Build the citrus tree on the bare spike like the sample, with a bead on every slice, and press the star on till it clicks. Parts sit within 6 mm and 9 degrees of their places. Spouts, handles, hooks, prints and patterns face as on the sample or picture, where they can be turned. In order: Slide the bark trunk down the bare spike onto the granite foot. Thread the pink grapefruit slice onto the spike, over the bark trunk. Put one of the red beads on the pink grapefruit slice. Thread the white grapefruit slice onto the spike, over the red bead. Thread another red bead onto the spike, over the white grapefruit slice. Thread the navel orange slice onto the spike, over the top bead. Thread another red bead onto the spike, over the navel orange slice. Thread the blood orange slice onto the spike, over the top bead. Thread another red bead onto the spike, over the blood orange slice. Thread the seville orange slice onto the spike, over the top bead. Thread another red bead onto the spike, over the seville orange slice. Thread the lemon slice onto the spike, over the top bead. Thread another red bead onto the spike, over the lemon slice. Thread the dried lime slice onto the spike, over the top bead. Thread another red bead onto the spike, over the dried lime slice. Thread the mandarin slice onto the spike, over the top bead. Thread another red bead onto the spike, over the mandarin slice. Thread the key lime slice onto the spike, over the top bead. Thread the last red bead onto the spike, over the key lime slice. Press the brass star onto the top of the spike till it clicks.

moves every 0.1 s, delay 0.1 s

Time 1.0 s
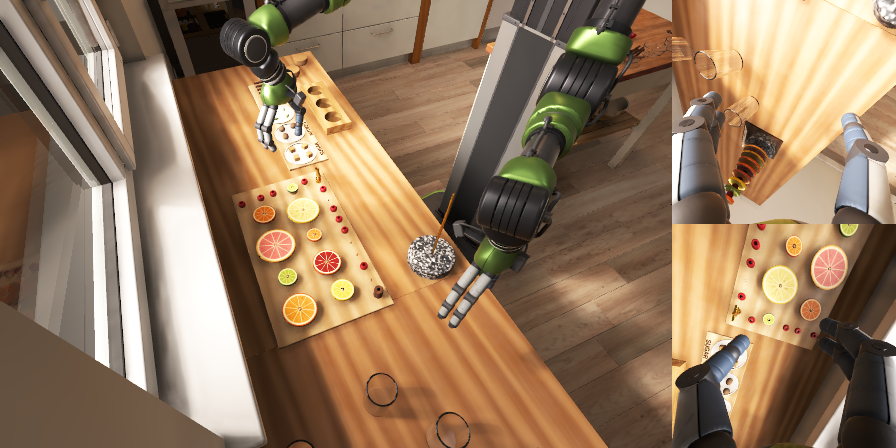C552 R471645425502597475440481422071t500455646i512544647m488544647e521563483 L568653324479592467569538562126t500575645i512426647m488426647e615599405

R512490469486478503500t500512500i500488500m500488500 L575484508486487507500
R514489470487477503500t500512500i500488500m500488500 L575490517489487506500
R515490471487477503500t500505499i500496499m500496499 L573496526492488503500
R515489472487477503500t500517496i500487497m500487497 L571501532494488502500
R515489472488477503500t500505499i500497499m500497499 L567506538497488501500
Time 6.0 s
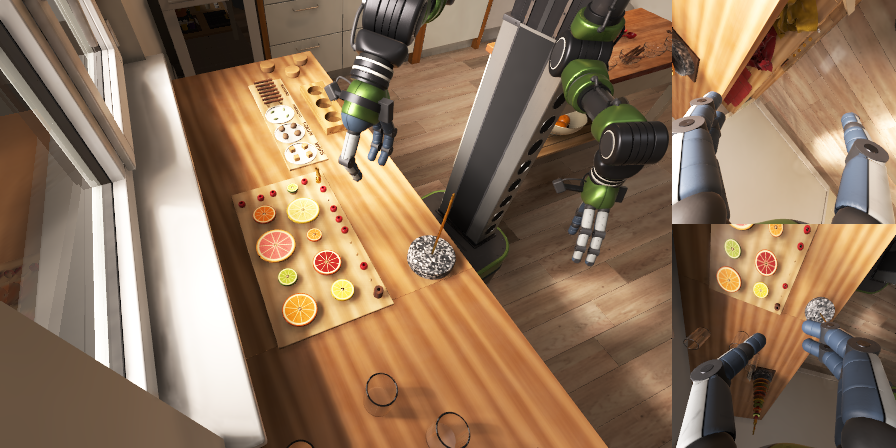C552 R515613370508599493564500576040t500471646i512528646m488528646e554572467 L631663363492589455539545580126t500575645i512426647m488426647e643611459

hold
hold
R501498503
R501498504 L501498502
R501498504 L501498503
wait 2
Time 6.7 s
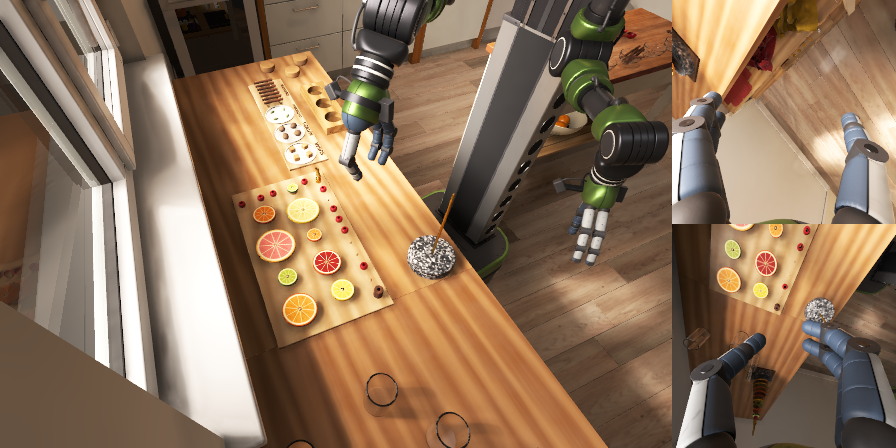C552 R515613370508599493564500576040t500471646i512528646m488528646e554572467 L631663363492589455539545580126t500575645i512426647m488426647e643611459

hold
hold
B501504500
B503515500
B506528500
B508535500
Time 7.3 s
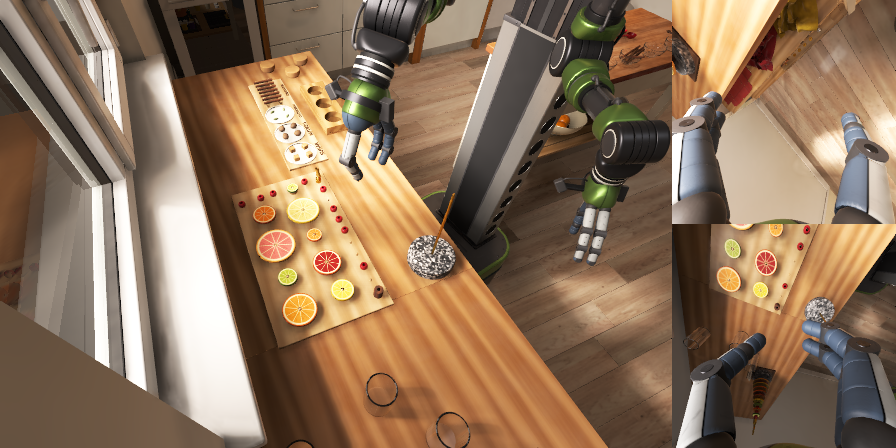C552 R516613369508599493564500576040t500471646i512528646m488528646e555572465 L631662362492589454540545580126t500575645i512426647m488426647e644611457

B507533501
L502502496 B504521501
hold
hold
hold
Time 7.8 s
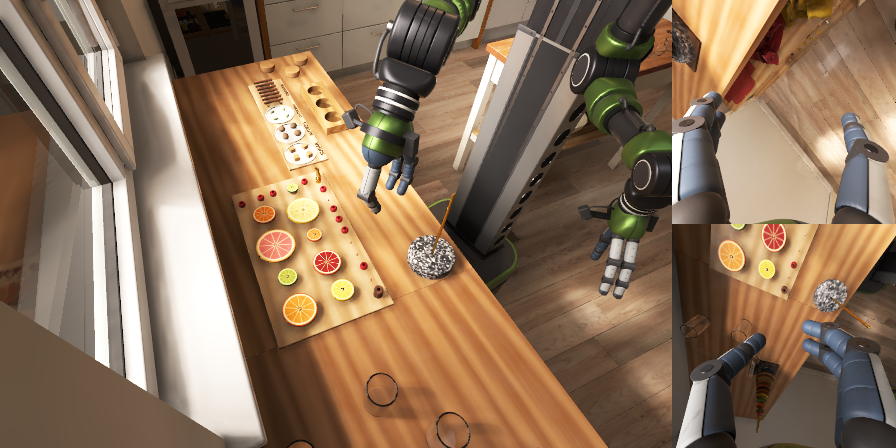C552 R522614352507600495564500577040t500471646i512528646m488528646e559572452 L638664346492589456539544581126t500575645i512426647m488426647e649611445

hold
hold
hold
hold
hold
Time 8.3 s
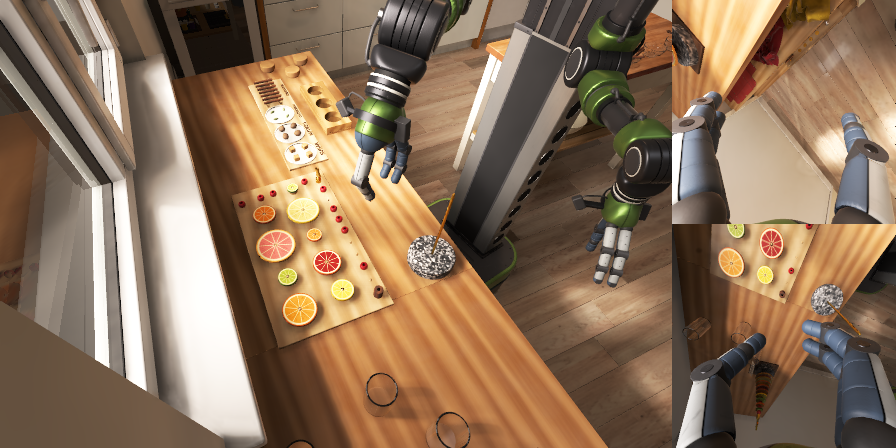C552 R520613357508599493564500577040t500471646i512528646m488528646e559572453 L636662350492589454539545580126t500575645i512426647m488426647e648611445

hold
hold
hold
hold
hold
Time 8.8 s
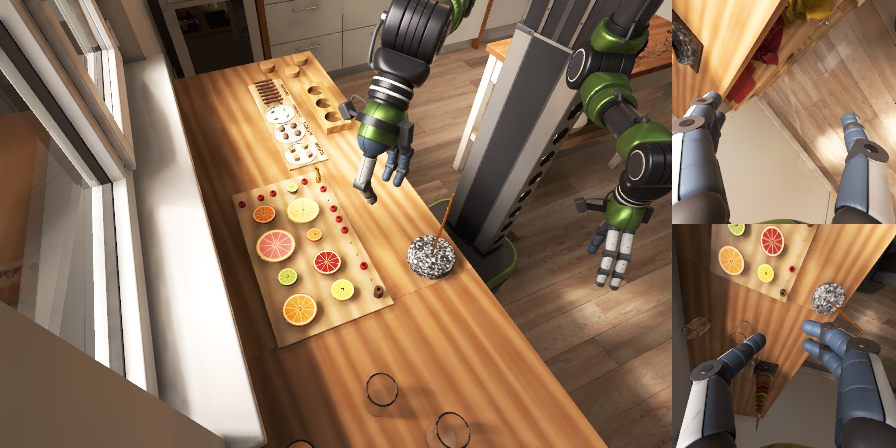C552 R521613356508599493564500577040t500471646i512528646m488528646e559573453 L636663349492589455539545580126t500575645i512426647m488426647e649611446

hold
hold
R500499503
hold
hold
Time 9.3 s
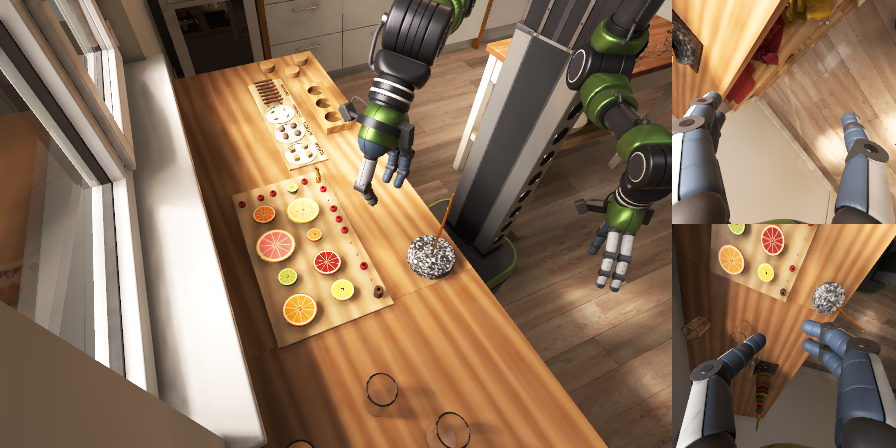C552 R521613356508599493564500577040t500471646i512528646m488528646e559572453 L636663349492589455539545580126t500575645i512426647m488426647e648611445

L500499502
hold
hold
hold
hold
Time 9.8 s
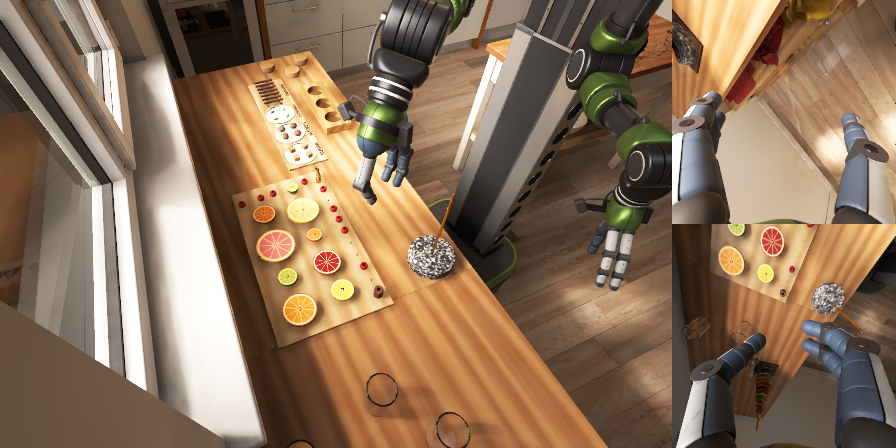C552 R521613356508599493564500577040t500471646i512528646m488528646e559572453 L636663349492589455539545580126t500575645i512426647m488426647e648611445

hold
hold
R500502502e499501499 L500502502e500503499
R501507501e499506499 L500507501e500508499
R501513501e499512499 L500513501e500514499
R501518501e499518499 L500519501e500520499
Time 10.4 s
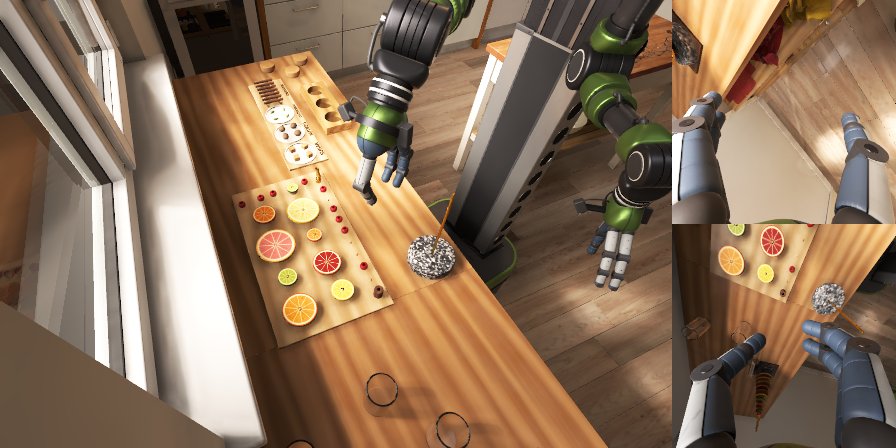C552 R521614356508599493564500577040t500471646i512528646m488528646e559573453 L636664349492589455539545580126t500575645i512426647m488426647e648612445

R500524502e499523499 L501524501e500525499
R500529502e499527500 L501529502e500528499
R500534502e500529500 L501534502e500529500
R500533502e500529500 L500533502e500529499
R501531502e500528500 L500531501e500529499
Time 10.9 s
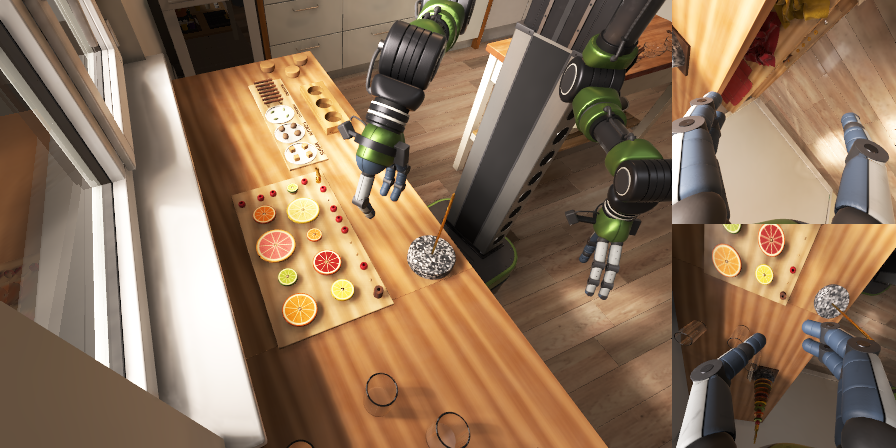C552 R521623356508599493564500577040t500471646i512528646m488528646e559582453 L636673349492589455539545580126t500575645i512426647m488426647e648620446

R501529502e500528499 L500529501e500529499
R501529502e500528499 L500528501e500529499
R500527502e499528499 L500527501e500529499
R500528502e499528499 L500528501e500529499
R500527502e499528499 L501527501e500529499
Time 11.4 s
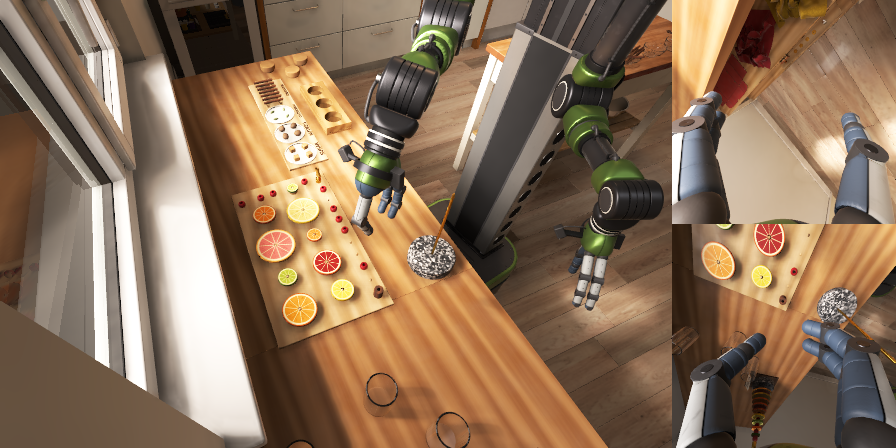C552 R521636356508599493564500577040t500471646i512528646m488528646e559595453 L636686349492589455539545580126t500575645i512426647m488426647e649634446

R500527502e499528499 L501527501e500529499
R501528502e500528499 L501528502e500529499
R501528502e500528499 L500528502e500529499
R501527501e500527499 L500527502e500529499
R500528501e499527499 L500528501e500529499
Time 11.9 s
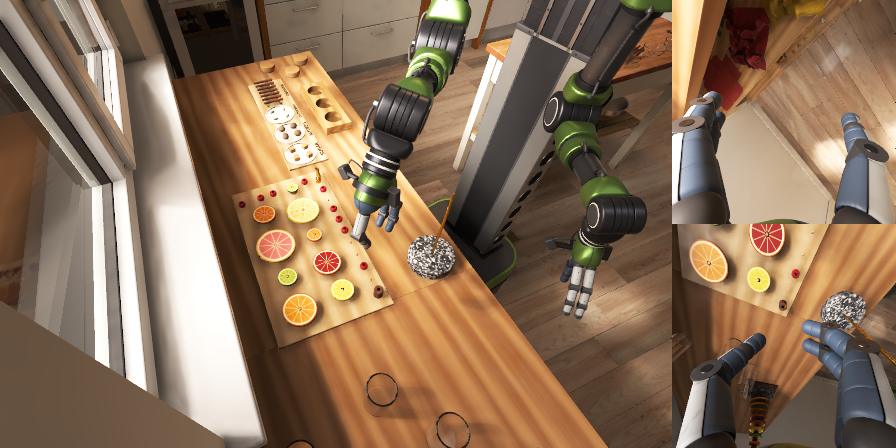C552 R521646356508599493564500577040t500471646i512528646m488528646e559604453 L636696349492589455539545580126t500575645i512426647m488426647e648643446

R500527501e499527499 L500527501e500529499
R500529502e499528499 L500529501e500529499
R500527502e499528499 L500527501e500529499
R501528502e500528499 L501528501e500529499
R501527502e500528499 L501528501e500529499
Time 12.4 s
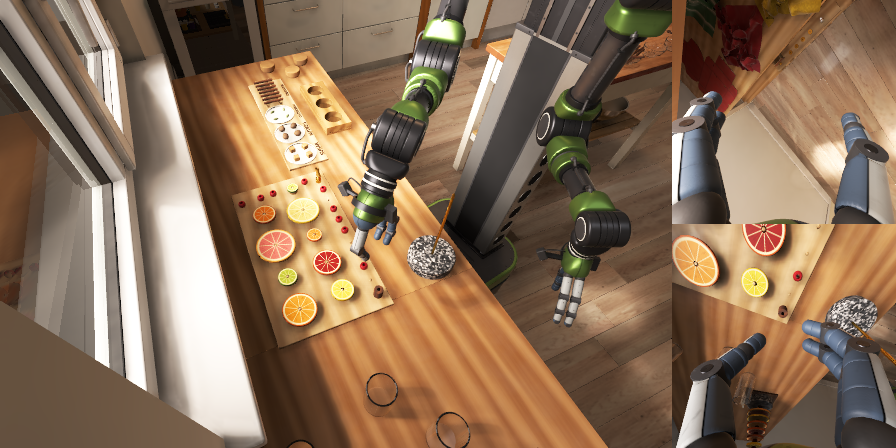C552 R521658356508599493564500577040t500471646i512528646m488528646e559615453 L636707349492589455539545580126t500575645i512426647m488426647e649654446

R501527502e500528499 L501528501e500529499
R500528501e499528499 L500528501e500529499
R500528501e499528499 L500528501e500530499
R500529501e499528499 L500528501e500530499
R500528502e499529499 L500528501e500530499
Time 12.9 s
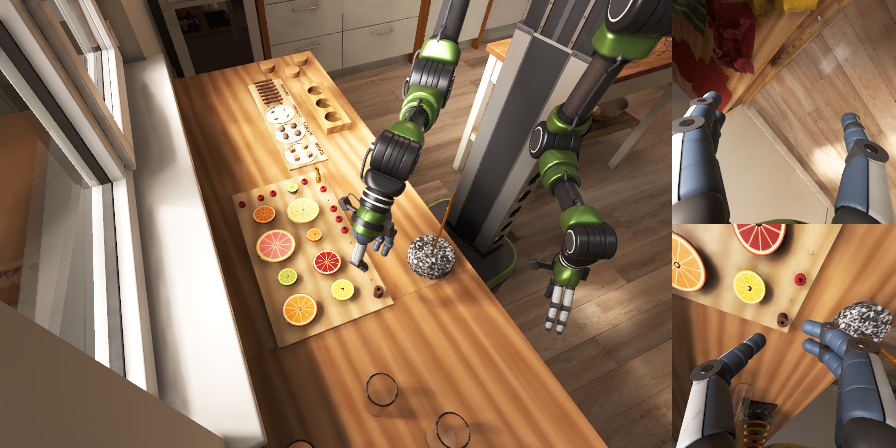C552 R521670356508599493564500577040t500471646i512528646m488528646e559629453 L636720349492589455539545580126t500575645i512426647m488426647e648667445

R500528502e500529499 L500528501e500530499
R501526502e499528499 L500526501e500530499
R501522501e499527498 L500522501e500530499
R501516501e499521498 L501517501e500523499
R500510501e499513499 Le500515499
